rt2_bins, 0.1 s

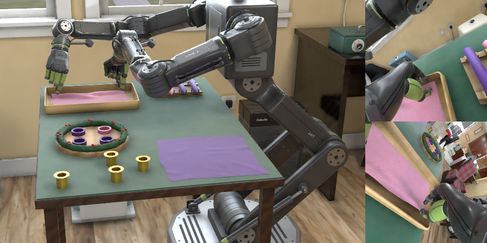R 629 -169 39, 24 0 -97, -3 100 0, 4, tips 15 33 124, 16 61 125, 7 44 74, -10 40 65, -22 39 59. L 404 -183 38, 1 0 -100, -27 96 -1, 5, tips 15 -32 124, 16 -60 125, 6 -44 74, -10 -40 66, -21 -39 60. Base. Camera 595 1856 720, -19 -91 -38, -98 20 1

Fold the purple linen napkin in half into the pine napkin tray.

0 128 128 129 128 128 128 240 128 128 128 128 128 128 128 128 128 128 128 128 128 128 128 128 128 129 128 128 128 240 128 129 128 128 126 128 128 129 128 128 128 129 128 128 128 128 128 128
